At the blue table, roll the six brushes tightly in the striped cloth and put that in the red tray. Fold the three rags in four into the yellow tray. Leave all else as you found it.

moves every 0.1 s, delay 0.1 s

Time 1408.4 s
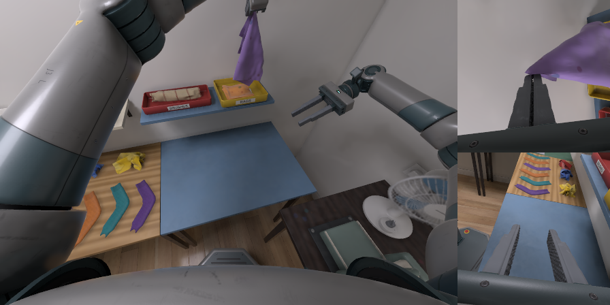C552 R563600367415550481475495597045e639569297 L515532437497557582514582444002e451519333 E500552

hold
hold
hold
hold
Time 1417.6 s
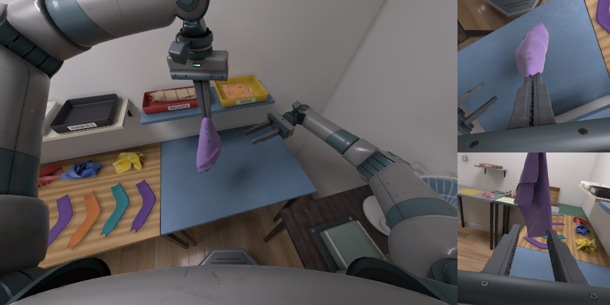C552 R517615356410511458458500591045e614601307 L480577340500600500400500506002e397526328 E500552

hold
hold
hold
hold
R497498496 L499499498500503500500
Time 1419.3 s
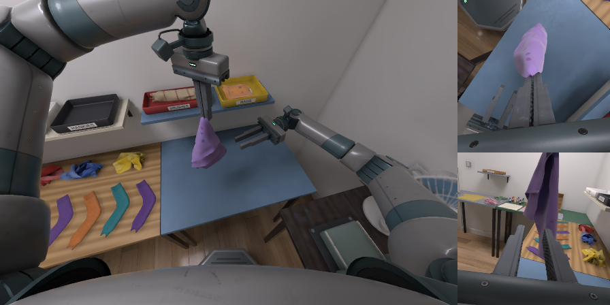C552 R505612345410508456456500590030e614603305 L480577340499600500413500549002e398527329 E500552

R489497489500499501496 L500499499500511500500
R491497490 L499499499500509500500e499498499
R493497493 L499499499500507500500
R495497495 Le498494498
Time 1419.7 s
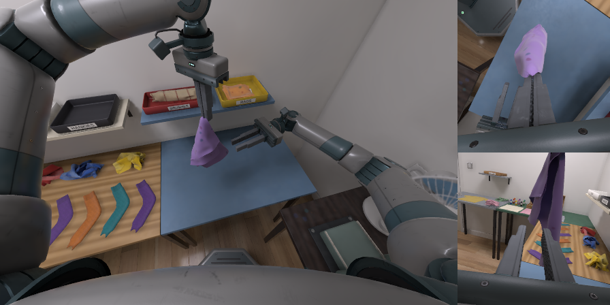C552 R502611342411507455455500589026e614604305 L480577340499600499420500560002e398527329 E500552

hold
R499499498
hold
hold
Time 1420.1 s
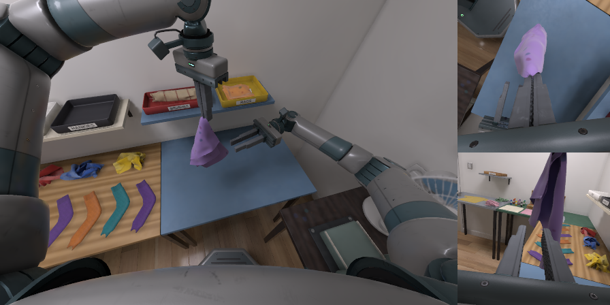C552 R501611341411507455455500589026e614605305 L480577340499600499422500562002e398526329 E500552

hold
hold
hold
hold
hold
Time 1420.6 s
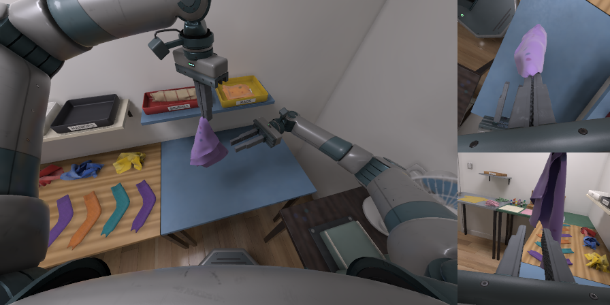C552 R501611341411507455455500589026e614605305 L480577340499600499421500562002e398526329 E500552

hold
L499499498500501500500
hold
hold
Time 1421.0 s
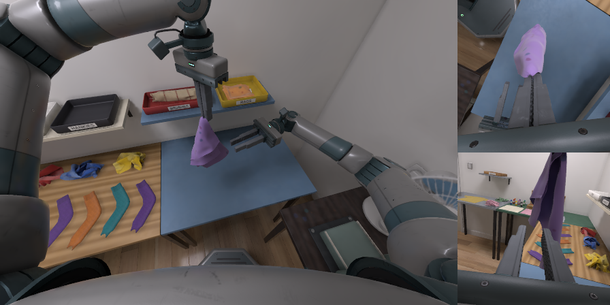C552 R501611341411507455455500589026e614605305 L480577340499600499422500562002e398526329 E500552

hold
hold
hold
hold
hold
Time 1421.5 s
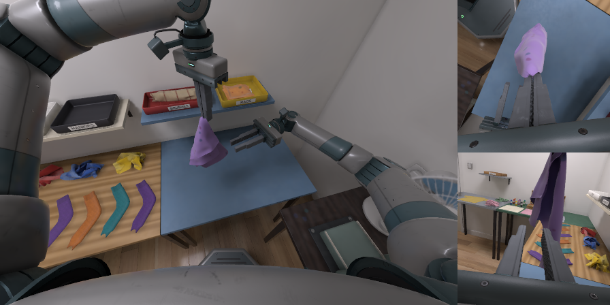C552 R501611341411507455455500589026e614605305 L480577340499600499422500563002e398526329 E500552

hold
hold
hold
R492499495
R483499491
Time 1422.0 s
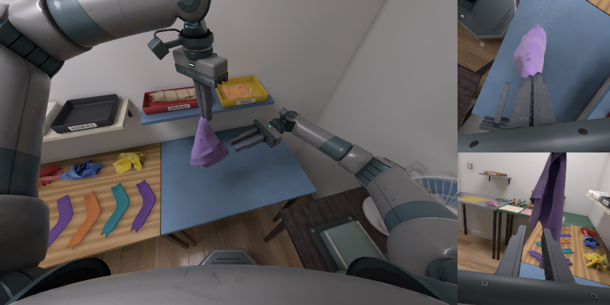C552 R501611341411507455455500589026e614605305 L480577340499600499422500563002e398526329 E500552

R474499486
R469498484
R467498483e487505507
R469498484
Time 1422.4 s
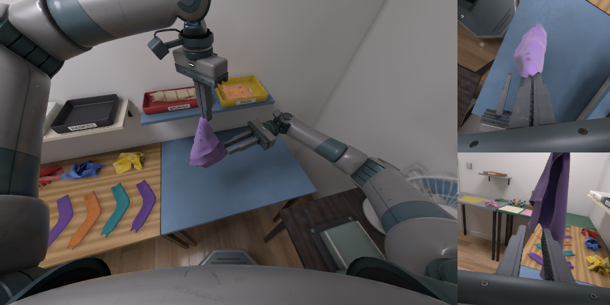C552 R493610338411507455455500589026e611607306 L480577340499600499422500563002e398526329 E500552

R475498487
R482499491
R491499495
R496499497
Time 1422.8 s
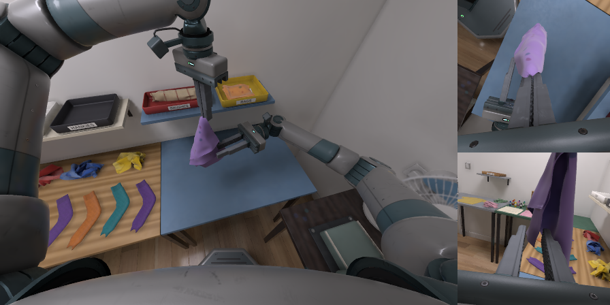C552 R484610333411507455455500589026e607608307 L480577340499600499422500563002e398525328 E500552

R499499498
R500499498500500500492
hold
R500499499
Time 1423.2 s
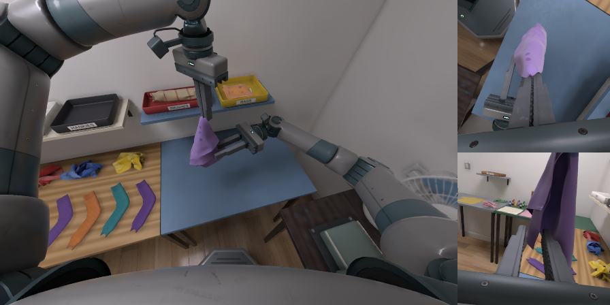C552 R483610333411507455455500589022e607608307 L480577340499600499422500563002e398525328 E500552

hold
R499499499500500500490
hold
hold
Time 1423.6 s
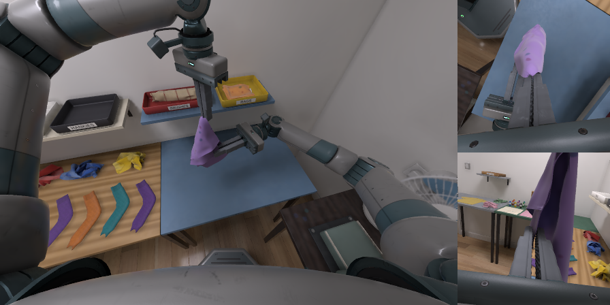C552 R483610333411507455455500589005e607608307 L480577340499600499422500563002e398525328 E500552

hold
R500499499500500500495
hold
hold
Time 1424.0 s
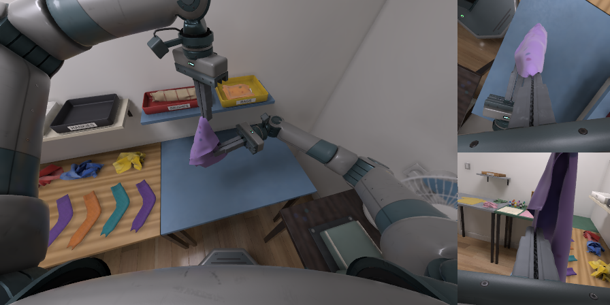C552 R483610333411507455455500589002e607608307 L480577340499600499422500563002e398525328 E500552

hold
hold
hold
hold
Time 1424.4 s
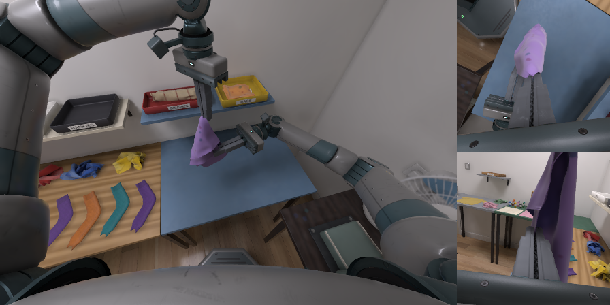C552 R483610333411506455455500589002e607608307 L480577340499600499422500563002e398525328 E500552

hold
hold
hold
hold
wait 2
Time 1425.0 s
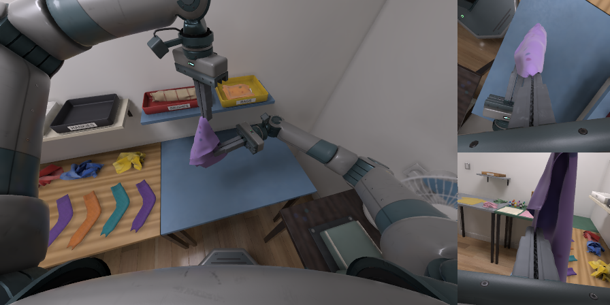C552 R483610333411506455455500589002e607608307 L480577340499600499422500563002e398525328 E500552

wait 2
R506497500502501496500 L499500499501498500500
R514493503504501491500 L498502500501496500500
R521489505507501487500 L497503501500494500500
R525488506508501485500e523458509 L497504501500493500500
R526487506508502484500 L497504501500492500500
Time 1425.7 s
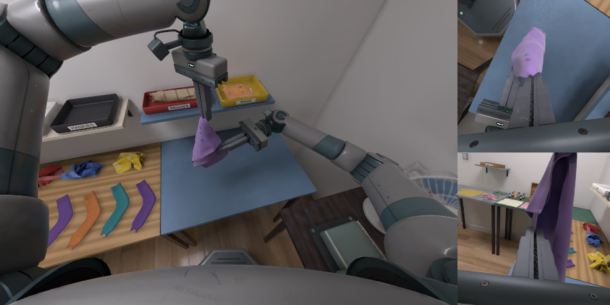C552 R487608334411516457456500590002e611602309 L479578340499600500419500559002e397526328 E500552

R526486507508502483500 L497504500500492500500
R525485507508502483500 L498505499500491500500
R524484507508502483500 L500506499500490500500
R523483507508502483500 L502507499501489500500
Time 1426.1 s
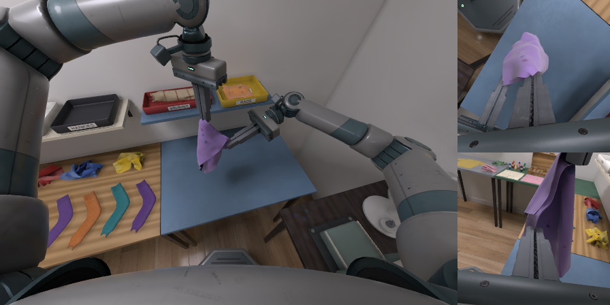C552 R496603337416538462459500591002e619587311 L478580341499600499414500551002e396527328 E500552

R523481508508502482500 L503508499501489499500
R522481508507502482500 L503508499500488500500
R520481507507502482500e501457509 L503508499500488500500
R516482506507502483500e498459509 L503508500500488500500
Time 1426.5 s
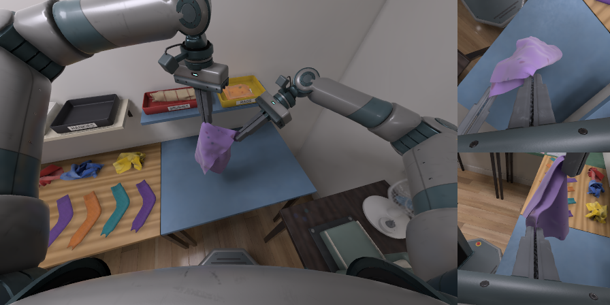C552 R505597340425559468461500592002e623571313 L479583341500600500407500538002e397528329 E500552

R513482506507502484500 L503508499500488500510
R509484504506501485500 L503507499500487500507
R507485503506501486500 L503507498500487500515
R505486503505502487500 L503506497501487500500
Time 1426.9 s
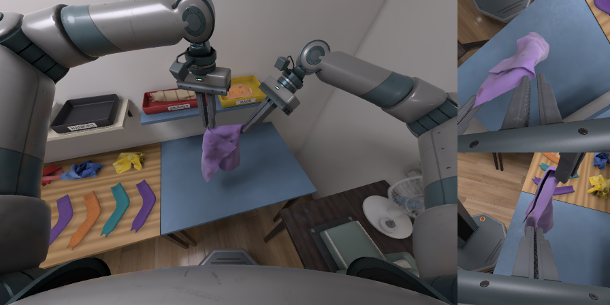C552 R510591342438575475463500593002e622557316 L481586341499600499403499523007e398528329 E500552

R505487503505502487500 L502506496501486500521e501498500
R504488502505502488500 L502506496500486500500
R504488501505502489500 L501506497500485499503
R504490501504502490500 L500506497499485499500
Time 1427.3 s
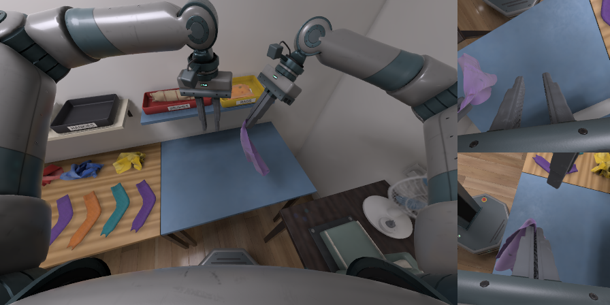C552 R512586344451585481465500594002e619547319 L482589341499600500400499506030e399528329 E500552

R503492501503501491500 L498507498499484499500
R504493501502501492500 L495508497498484499500
R504493502502501493500 L493508497497483499503
R504493501502501493500 L492508496495482498500
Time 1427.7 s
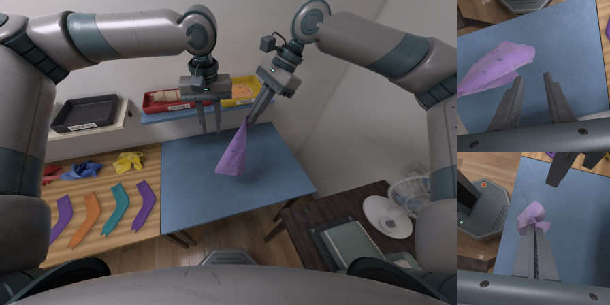C552 R514583344461591486467500594002e615541320 L482591340500600498401500486033e398529329 E500552

R504493501503501493500 L491508496494482497500
R504493500503502493500 L490508496494481497500
R504494500502501494500 L489508495493481497500
R504494500502501494500 L489509495492481496500e482511493
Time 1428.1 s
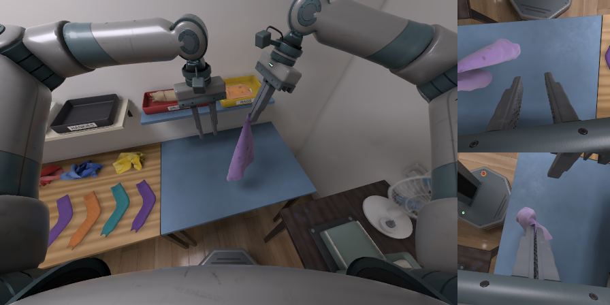C552 R515581345468594489469500595002e613536321 L479595339504600492407501464036e393533328 E500552

R503495501502501495500e493489502 L490509495492482495503
R503495501502501495500 L490510496492482495500
R504495500502501495500 L491510495492482495500
R504496500501501495500 L492510496492483495500
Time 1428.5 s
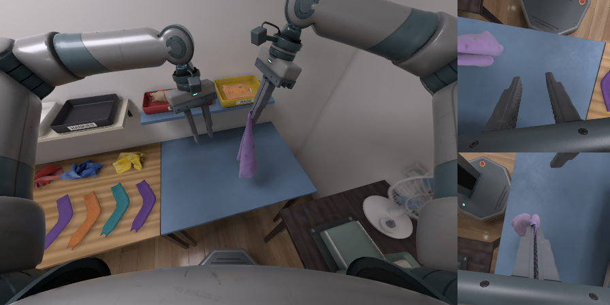C552 R517580346475596492470500595002e611532322 L475598338513598484418501443039e385536325 E500552

R504495500501502495500 L494510497492484495500
R503496500501502496500 L496511497493484494500
R503496500502501496500 L497512498493484493504
R503497500502501496500 L498513497493484492500
